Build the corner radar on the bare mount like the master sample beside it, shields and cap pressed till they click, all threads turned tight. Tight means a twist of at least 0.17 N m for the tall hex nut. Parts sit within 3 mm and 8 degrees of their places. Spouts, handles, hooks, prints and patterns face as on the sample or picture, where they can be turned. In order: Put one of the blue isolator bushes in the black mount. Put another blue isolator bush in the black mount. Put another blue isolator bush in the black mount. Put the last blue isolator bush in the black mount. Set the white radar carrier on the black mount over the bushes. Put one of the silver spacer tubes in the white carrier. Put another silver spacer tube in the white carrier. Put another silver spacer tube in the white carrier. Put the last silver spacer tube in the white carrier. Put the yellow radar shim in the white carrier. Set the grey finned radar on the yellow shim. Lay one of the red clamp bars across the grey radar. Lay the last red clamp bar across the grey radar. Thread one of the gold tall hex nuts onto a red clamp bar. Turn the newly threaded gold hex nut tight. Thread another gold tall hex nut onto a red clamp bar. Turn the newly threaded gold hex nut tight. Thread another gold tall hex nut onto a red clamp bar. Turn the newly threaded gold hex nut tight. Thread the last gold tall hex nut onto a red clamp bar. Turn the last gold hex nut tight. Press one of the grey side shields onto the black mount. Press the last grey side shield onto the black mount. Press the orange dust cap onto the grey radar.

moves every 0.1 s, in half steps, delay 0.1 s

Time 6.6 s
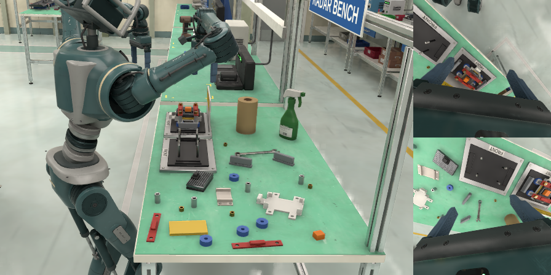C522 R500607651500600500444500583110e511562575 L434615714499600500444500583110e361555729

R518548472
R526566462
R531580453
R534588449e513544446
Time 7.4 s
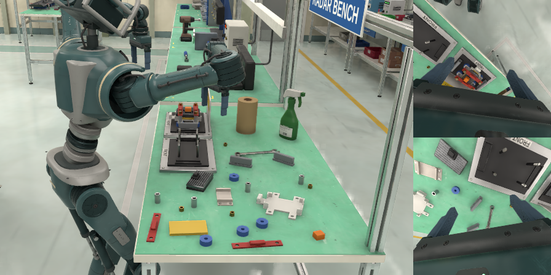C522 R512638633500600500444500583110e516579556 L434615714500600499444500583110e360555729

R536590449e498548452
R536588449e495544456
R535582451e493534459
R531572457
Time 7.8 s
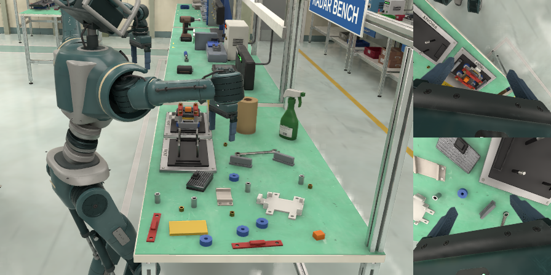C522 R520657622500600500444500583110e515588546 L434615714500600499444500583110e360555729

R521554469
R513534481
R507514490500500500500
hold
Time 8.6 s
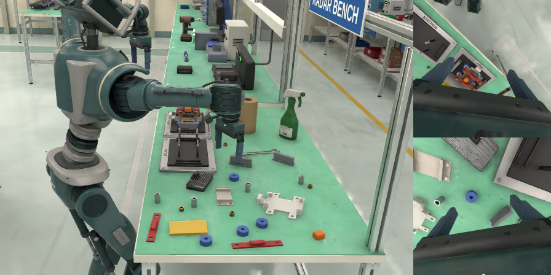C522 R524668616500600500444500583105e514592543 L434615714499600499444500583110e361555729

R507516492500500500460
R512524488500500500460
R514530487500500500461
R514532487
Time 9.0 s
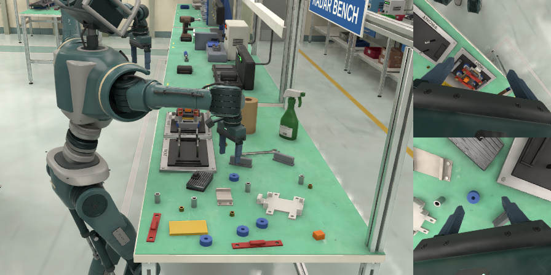C522 R527672613500600500444500583069e514594542 L434615714499600499444500583110e361555729

R514532487
R515532484
R513532485
R510534489
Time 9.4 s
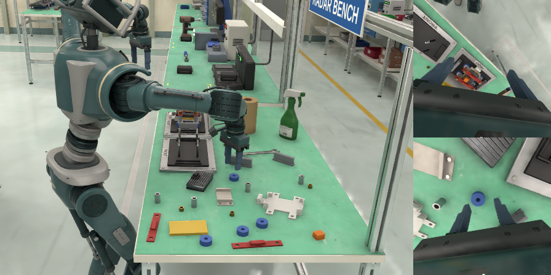C522 R530679610500600500444500583048e514597541 L434615714499600500444500583110e361555729

R506534495
R504530498
R502526499
R500516500
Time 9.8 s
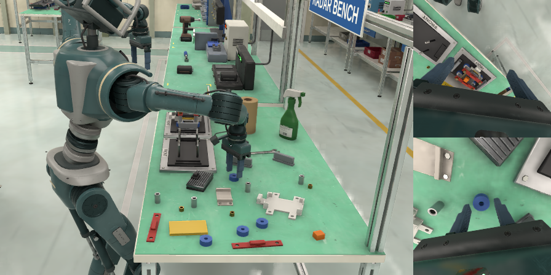C522 R531686610500600500444500583048e515599542 L434615714500600499444500583110e360555729

hold
hold
hold
R500506500
R500514500
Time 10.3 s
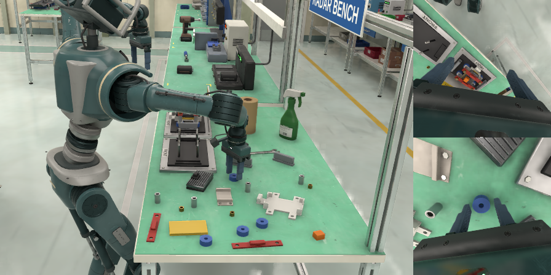C522 R530687610500600500444500583048e515599543 L434615714500600499444500583110e361555729

R500520500
R500518500
R500512500
hold
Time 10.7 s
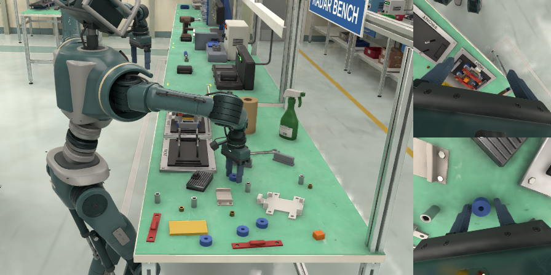C522 R530690610501600500444500583048e515601544 L433615714500600500444500583110e361554729

hold
R500502500
R500496500
R500490500
R500486500
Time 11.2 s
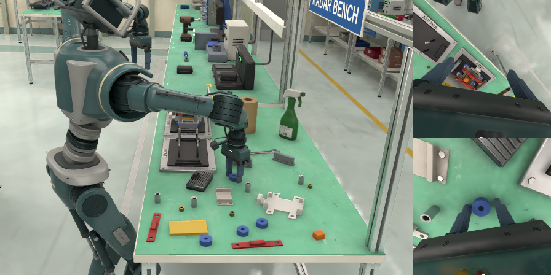C522 R530689610500600500444500583048e515600543 L434615714499600499444500583110e361555729

Re499492498
hold
hold
hold
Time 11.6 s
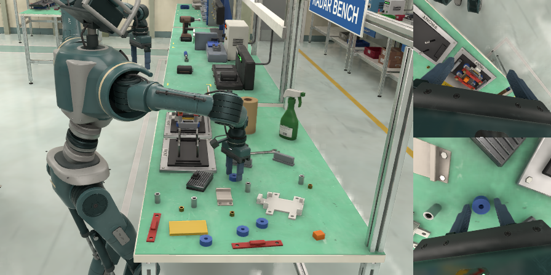C522 R530688610500600500444500583048e515599543 L434615714499600500444500583110e361554729

R500500500500500500460
R500500500500500500460
R500500500500500500460
R500500500500500500465
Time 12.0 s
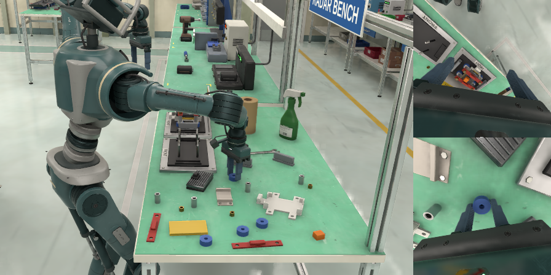C522 R530688610500600500444500583033e515599543 L434615714499600499444500583110e361554729

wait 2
R500498500
R500486500
R500472500
R494450505
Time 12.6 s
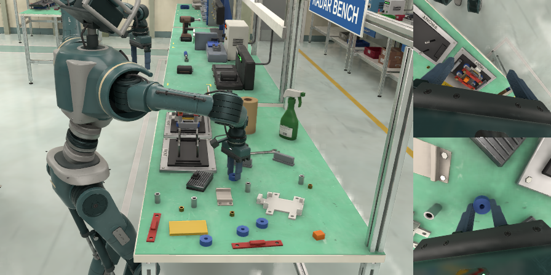C522 R530686610500600500444500583032e514598542 L434615714499600499444500583110e361554729

R484434514
R469434529
R452446544e510476526
R438456557e516472550
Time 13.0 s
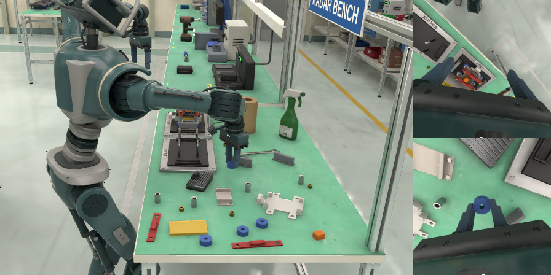C522 R526673614500600500444500583032e515594543 L434615714499600500444500583110e361554729

R429458565
R424458570
R426458569
R429462567
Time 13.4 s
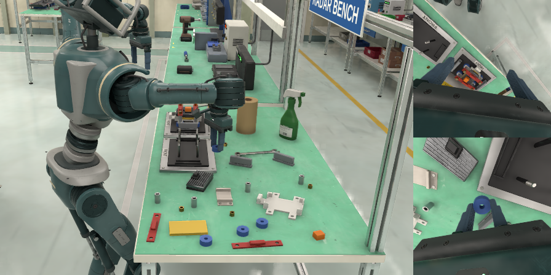C522 R510664628501600500444500583032e518589557 L434615714500600499444500583110e361555729

R432464564498500501500
R444476552e505478568
R460490538e501484550
R477510522
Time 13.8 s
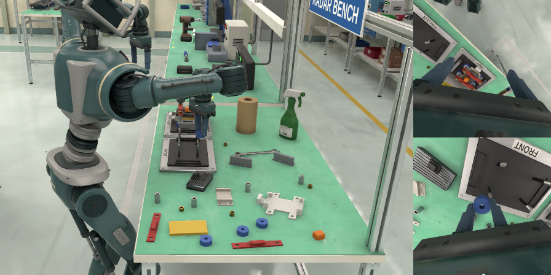C522 R497658640500600499444501583032e520584572 L434615714499600500444500583110e361555729

R489522509
hold
R500506500
hold
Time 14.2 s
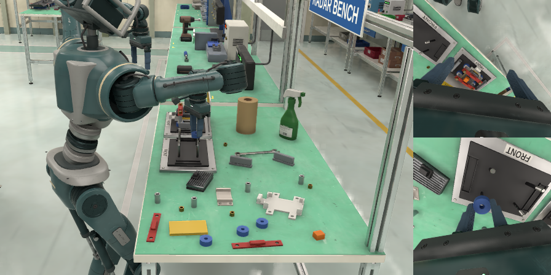C522 R495661642500600499444501583032e520586574 L434615714500600500444500583110e361555729

hold
R504506500
R509512500
R509516500
R507516501
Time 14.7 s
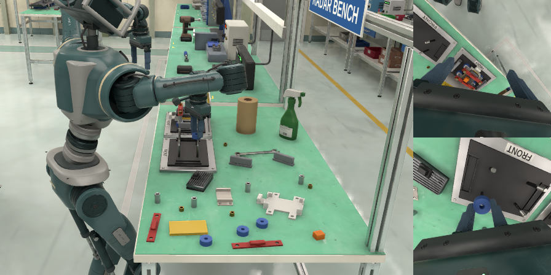C522 R496662642500600499444501583032e520587574 L434615714500600499444500583110e360555729

R504516500
R502512499
R500506500
hold
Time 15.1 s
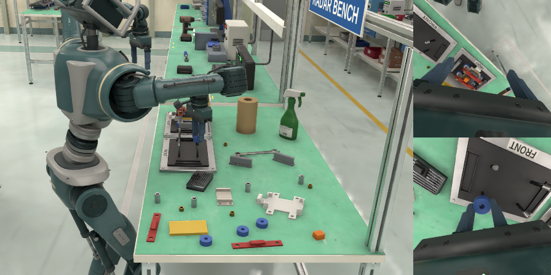C522 R497665642500600499444501583032e520588574 L434615714500600499444500583110e360555729

hold
R500512500
R498524501
R498542501
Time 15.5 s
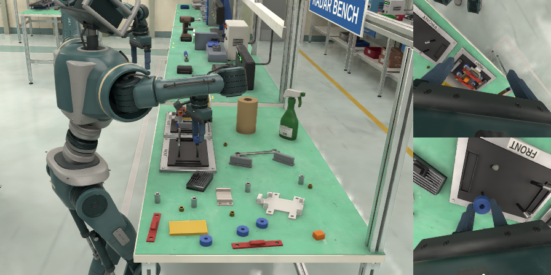C522 R497667642500600499444501583032e521590575 L434615714500600499444500583110e360555729

R500556500
R500558500
R500552500e502522510
R500536500e500512511
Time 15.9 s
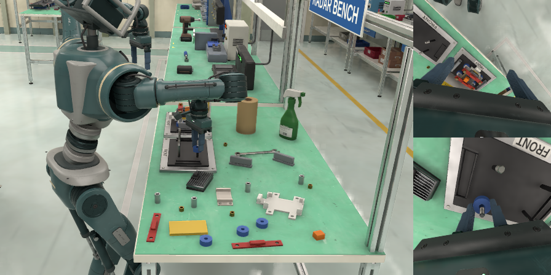C522 R496678643500600499444501583032e521595577 L434615714499600499444500583110e360555729

R500522500
R498510501
hold
hold
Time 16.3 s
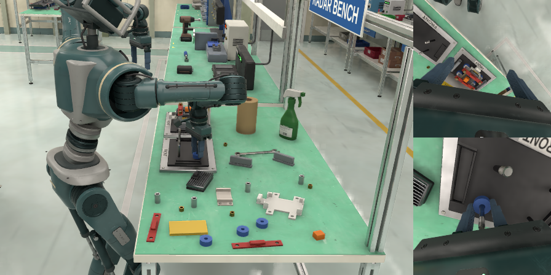C522 R496682643500600499444501583032e521596578 L434615714499600500444500583110e361554729

R500500500500500500517
hold
hold
hold
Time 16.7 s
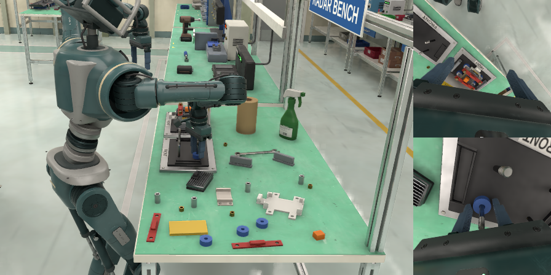C522 R496682643500600499444501583049e521596578 L434615714499600499444500583110e361554729

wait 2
R500494500
R500482500
R500458500
R500432500
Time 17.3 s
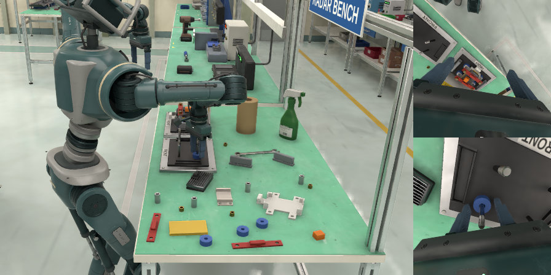C522 R496680643500600499444501583049e521594577 L434615714499600499444500583110e361554729

R503420497
R507422490500502500500
R517440479500506500500
R531464462500510500500
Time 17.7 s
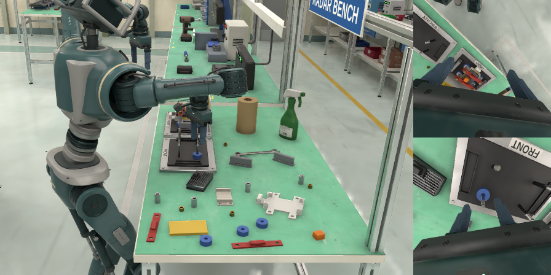C522 R497663641500600500445500583049e520587571 L434615714500600499444500583110e361554729

R545486444500512500500
R556504430500516500500e486504416
R563514421500518500500e480508408
R566516417500518500500
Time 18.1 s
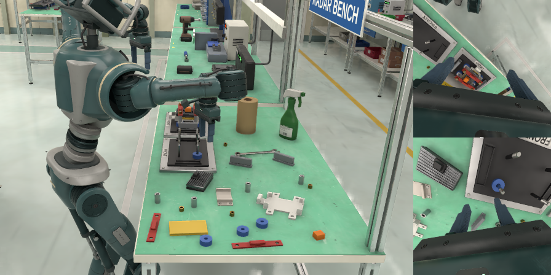C522 R508661629500600500453500589049e517588553 L434615714500600499444500583110e360555729

R567514415498518501500
R565516411498520501500
R561516411500520500500
R559516407500520500500
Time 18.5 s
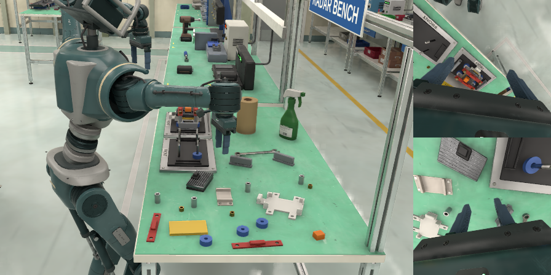C522 R522665610499600500466500594049e510593535 L434615714500600499444500583110e360555729

R554516405499518498500
R548516403499518498500
R543516401500520500500
R540514400500520500500
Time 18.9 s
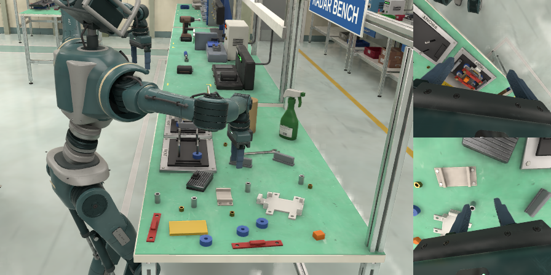C522 R533668590500600500479500598049e500598521 L434615714500600499444500583110e360555729

R536514396500520500500
R532514396497518499500
R529516395497518499500
R529516395500520500500
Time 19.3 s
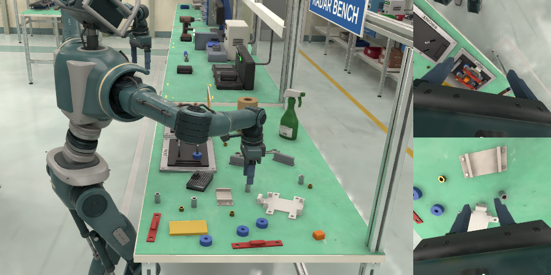C522 R540671567500600500493500600049e489602511 L434615714500600499444500583110e360555729

R525514401500520500500e458516475
R522512409500516500500e465516481
R519510426499512498500e476512487
R514508450499510498500e489506494
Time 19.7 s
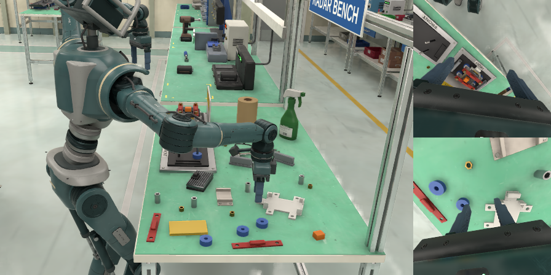C522 R546674547499600501507500600049e482605507 L434615714500600499444500583110e360555729

R507506473
R502502490
R501500497
hold
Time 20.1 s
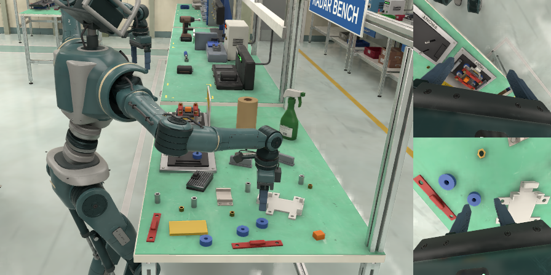C522 R547675541500600500510500600049e481606506 L434615714499600499444500583110e360555729

hold
R500506496
R500516491
R500532480
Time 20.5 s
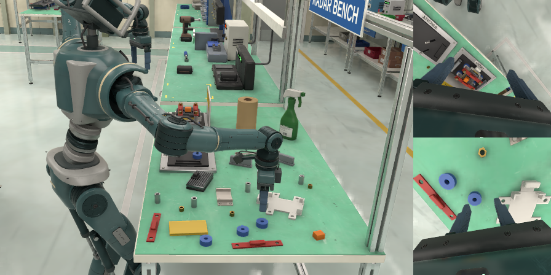C522 R547676540500600500510500600049e481605506 L434615714499600499444500583110e360555729

R502542475
R503542477
R502538486
R501530493
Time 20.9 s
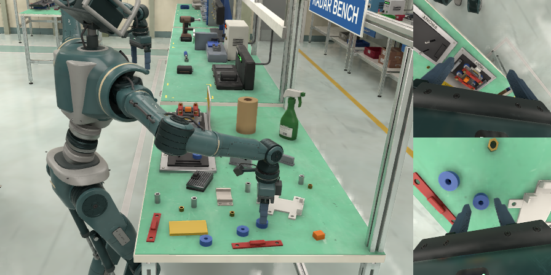C522 R548685536500600500510500600049e482605507 L434615714500600499444500583110e360555729

R498522496
R499512498
hold
hold
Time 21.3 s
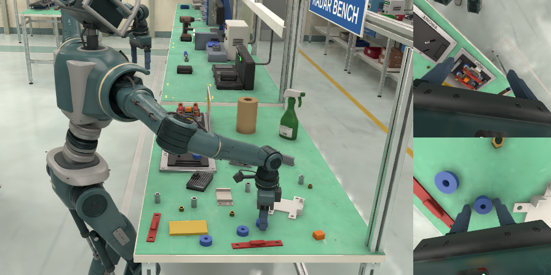C522 R548688535500600500510500600049e483605507 L434615714500600499444500583110e360555729

hold
R500500500501500502460
R500500500501500502460
R500500500500500500460
R500500500500500500462
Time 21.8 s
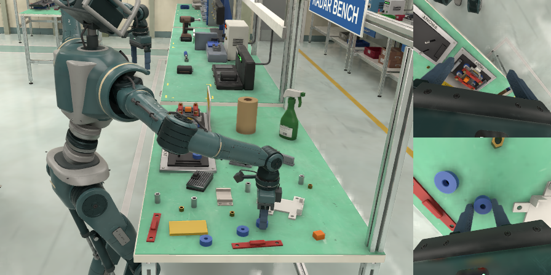C522 R548688535500600500510500600034e483605507 L434615714499600499444500583110e360555729

hold
hold
R500492500
R500480500
R498464505
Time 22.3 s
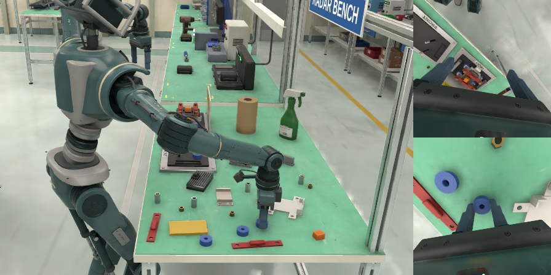C522 R548687535499600500510500600033e482605507 L434615714499600499444500583110e361555729

R492446512
R483442525
R472454544497500499500
R458472563
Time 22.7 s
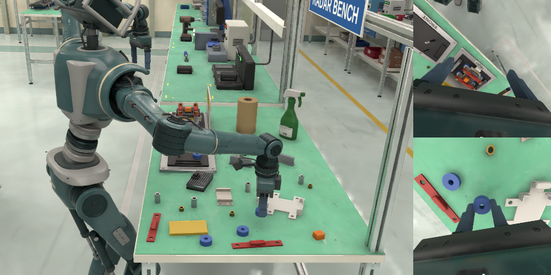C522 R545676539500600500510500599033e479605505 L434615714499600499444500583110e361555729

R448482579
R442488586
R440488591
R440488591
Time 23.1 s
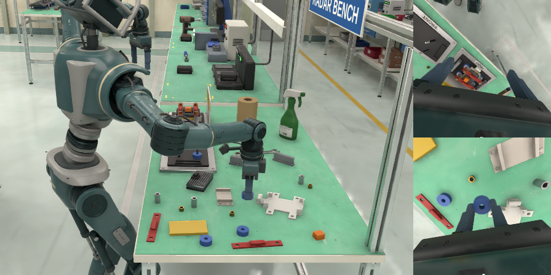C522 R534672556500600499510501599033e480604506 L434615714499600500444500583110e361555729

R442486590
R440488591
R439488589
R440488591
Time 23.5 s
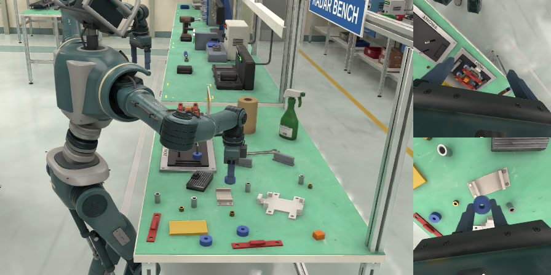C522 R521670576500600499510501600033e488602510 L434615714499600500444500583110e361555729

R440486591
R440488591e567476560 Le498500501
R441488588e571472573
R442486590e572470586
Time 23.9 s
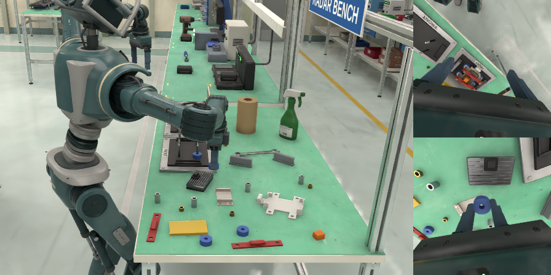C522 R508667595500600499510501600033e502598523 L434615714499600500444500583110e361554729

R442488590e568476597
R444488589e561474606
R440488591
R442486590
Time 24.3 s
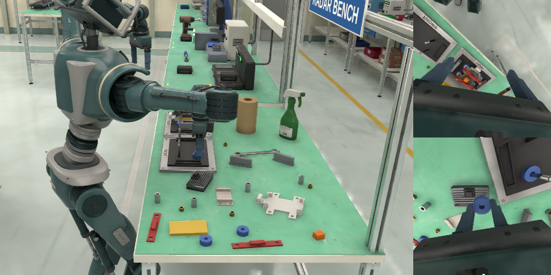C522 R496664614500600499510501600033e516592547 L434615714499600500444500583110e361554729

R442488590
R445488587502500499500e519480623
R449488580e507484613
R459490565e502490587
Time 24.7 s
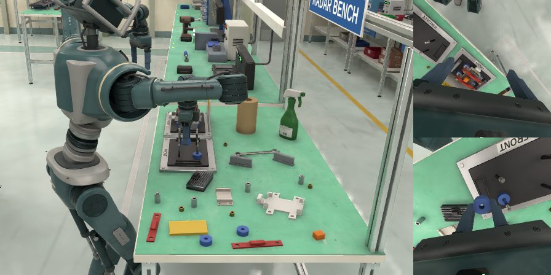C522 R483662633501600500510500600033e520589573 L434615714499600500444500583110e361555729

R473494543
R486498522
hold
hold
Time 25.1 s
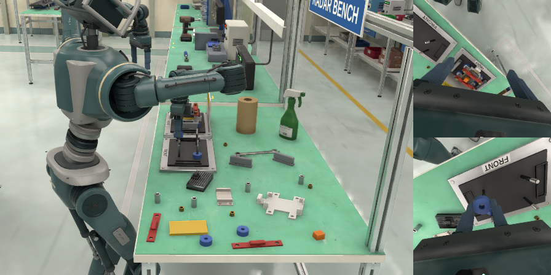C522 R478661641500600500510500600033e520588581 L434615714499600500444500583110e361554729

hold
R503510503
R504518505
R504522505
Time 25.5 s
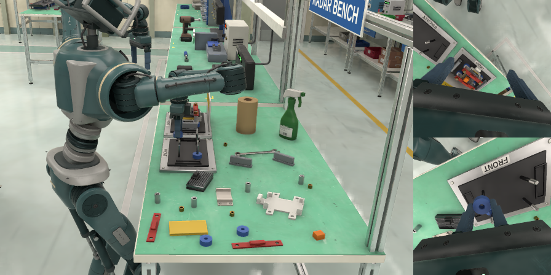C522 R478662642500600500510500600033e520589581 L434615714499600500444500583110e361555729

R503518501
R500512500
hold
hold
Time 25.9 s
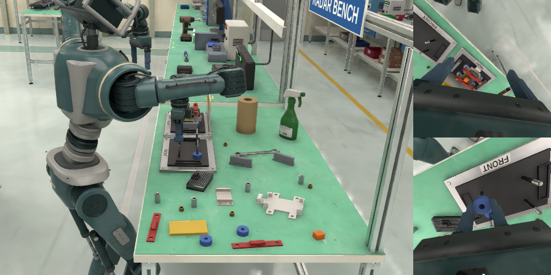C522 R478665642501600500510500600033e520591582 L434615714500600500444500583110e361555729

R497512499
R497524499
R497548499
R496558500
R496560500
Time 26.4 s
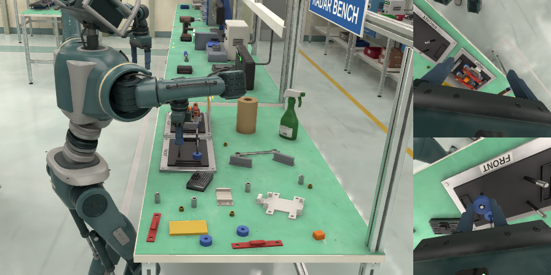C522 R479672642501600500510500600033e521596583 L434615714499600499444500583110e361555729

R496554500
R498538501
R498524501
R498510501
